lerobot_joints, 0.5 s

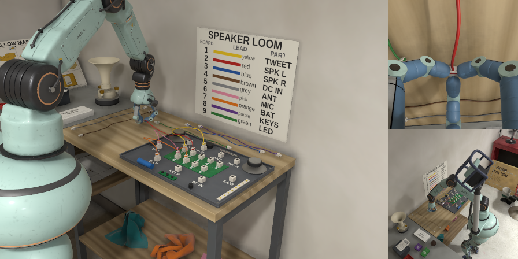R joints -20 47 91 3 34 -124, 513 207 27, 2 7 -100, -78 63 3, 9, tips 0 -13 132, 11 7 132, -9 5 130. Torso joints 306. Base. Camera -412 -900 603, 69 61 -39, 67 -74 2
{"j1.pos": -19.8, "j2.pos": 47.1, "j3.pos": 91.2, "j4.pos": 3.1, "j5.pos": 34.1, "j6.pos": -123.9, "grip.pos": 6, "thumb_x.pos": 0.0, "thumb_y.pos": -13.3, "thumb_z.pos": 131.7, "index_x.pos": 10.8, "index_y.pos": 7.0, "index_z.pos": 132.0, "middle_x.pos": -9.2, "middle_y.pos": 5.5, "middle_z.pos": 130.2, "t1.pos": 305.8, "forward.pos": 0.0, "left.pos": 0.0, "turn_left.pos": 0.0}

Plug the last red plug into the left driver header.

{"j1.pos": -17.8, "j2.pos": 41.1, "j3.pos": 91.7, "j4.pos": -1.4, "j5.pos": 40.4, "j6.pos": -87.9, "grip.pos": 0, "thumb_x.pos": 0.0, "thumb_y.pos": -5.2, "thumb_z.pos": 126.8, "index_x.pos": -0.8, "index_y.pos": -0.3, "index_z.pos": 122.6, "middle_x.pos": -0.7, "middle_y.pos": 1.0, "middle_z.pos": 124.1, "t1.pos": 305.8, "forward.pos": 0.0, "left.pos": -0.2, "turn_left.pos": 0.0}
